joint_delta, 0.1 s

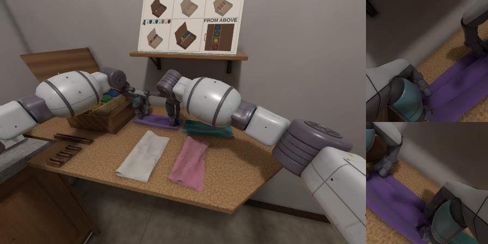R joints 113 7 -76 75 44 -84 64, 885 174 939, 0 0 -100, 100 2 0, 20, tips 22 39 153, 30 78 154, 6 80 154. L joints 112 52 -72 77 77 -61 8, 926 364 940, 0 0 -100, -95 30 0, 24, tips 22 -36 153, 29 -81 154, 6 -81 154. Torso joints 355. Base. Head 10 32. Camera 248 15 1327, 84 14 -52, 17 -99 0

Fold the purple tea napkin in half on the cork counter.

R505501503509498489510498t500502500i500498500m500499500 L510511492517499500514498t500499500i500503500m500502500 B500500500 E499500
